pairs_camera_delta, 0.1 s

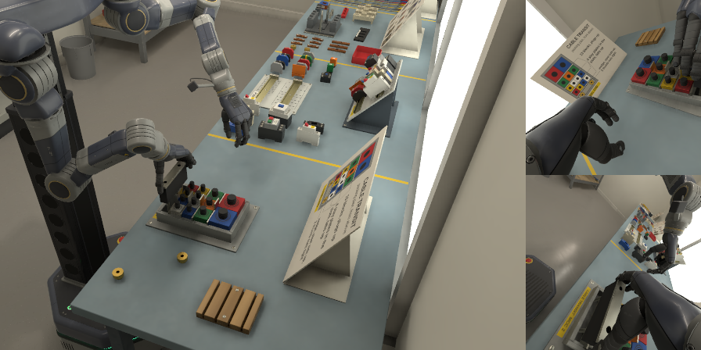R -253 4 1300, 4 79 61, 33 -59 74, 96, tips 15 -18 120, 21 113 120, 4 112 123, -12 106 122, -28 103 103. L -90 -113 1440, -5 78 63, -65 -50 57, 36, tips 14 -22 124, 24 -72 126, 6 -72 126, -10 -40 66, -21 -39 59. Base. Camera 960, 5 -77 -63

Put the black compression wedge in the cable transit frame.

R: position x=-1 y=+4 z=+2 rotation rx=+0.1 ry=+0.1 rz=+0.0 thumb thumb_x=-1 thumb_y=+8 thumb_z=+2 index index_x=-1 index_y=-15 index_z=+5 middle middle_x=+1 middle_y=-10 middle_z=+1 ring ring_x=+0 ring_y=+0 ring_z=+0 little little_x=+0 little_y=+2 little_z=+0 | L: position x=+0 y=+0 z=+0 grip=+1 thumb thumb_x=+0 thumb_y=+0 thumb_z=+0 index index_x=+0 index_y=+0 index_z=+0 middle middle_x=+0 middle_y=+0 middle_z=+0 ring ring_x=+0 ring_y=+0 ring_z=+0 little little_x=+0 little_y=+0 little_z=+0 | base forward=+0 left=+0 turn_left=+0.0
